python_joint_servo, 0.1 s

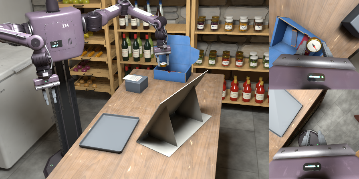R joints 122 43 -123 118 -67 6 -16, 458 -177 1054, 17 0 -99, -2 -100 0, 25. L joints 76 120 -95 96 -69 4 -138, 194 646 965, 5 4 -100, -42 -91 -5, 51. Torso joints 803. Base. Camera 1725 -379 1694, -80 41 -45, 48 87 -6
right.servo_j([2.137, 0.745, -2.145, 2.067, -1.177, 0.110, -0.285])
right.gripper.move(0.025)
left.servo_j([1.325, 2.088, -1.654, 1.673, -1.203, 0.074, -2.407])
left.gripper.move(0.051)
torso.move(0.803)
base.move(0.000, 0.000, 0.000)

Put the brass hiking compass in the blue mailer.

right.servo_j([2.137, 0.747, -2.145, 2.068, -1.177, 0.110, -0.286])
left.servo_j([1.259, 2.009, -1.716, 1.437, -1.143, 0.187, -2.607])
left.gripper.move(0.043)
